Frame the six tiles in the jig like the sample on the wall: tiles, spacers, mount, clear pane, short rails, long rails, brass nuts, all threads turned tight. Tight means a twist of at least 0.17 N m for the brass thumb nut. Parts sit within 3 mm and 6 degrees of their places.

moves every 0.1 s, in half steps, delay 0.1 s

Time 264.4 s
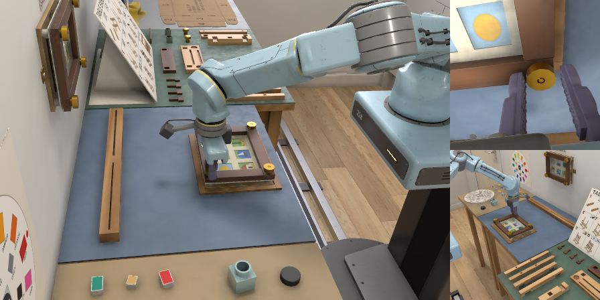C534 R498650444500600499524499403031e563561413

R502440499500500500539
R507432501
R514426503
R525424503
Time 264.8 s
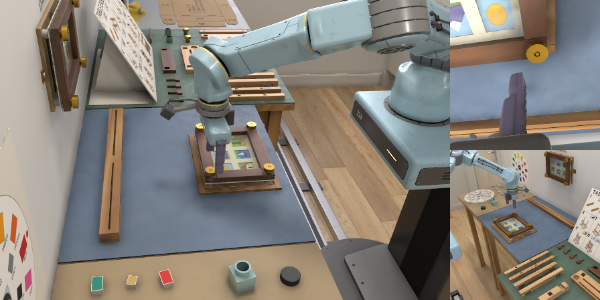C534 R499636444500600499524499403072e566552414

R533428506
R535432507
R528446506
R520466503
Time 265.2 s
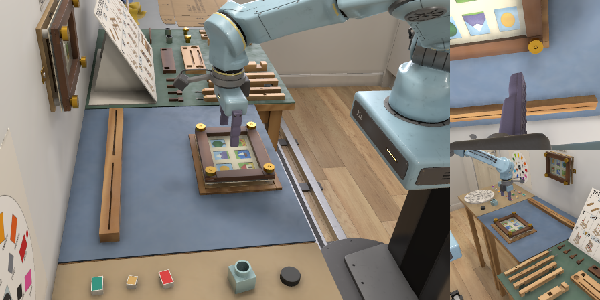C534 R507621446500600499524499403072e574539415

R510484503
hold
hold
hold
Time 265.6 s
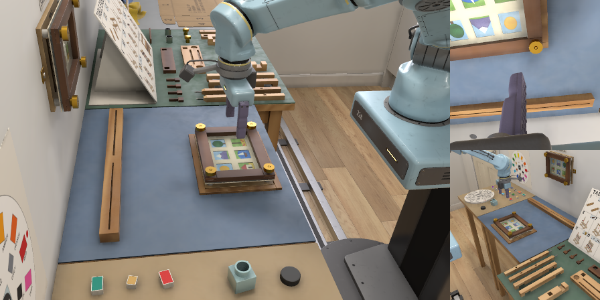C534 R508618446500600499524499403072e577535416

hold
hold
hold
hold
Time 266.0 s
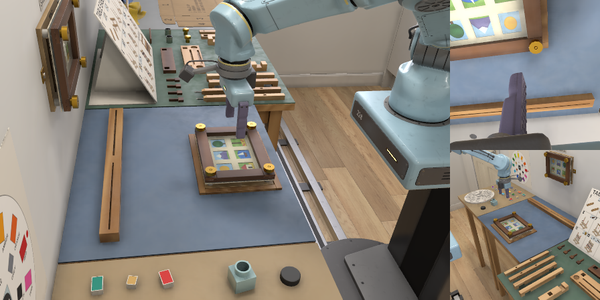C534 R508618446500600499524499403072e577535416

hold
hold
hold
hold
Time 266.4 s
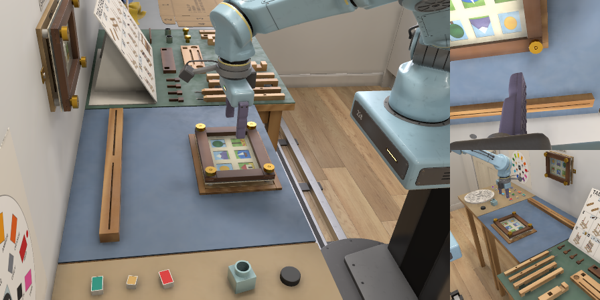C534 R508618446500600499524499403072e577535416

done
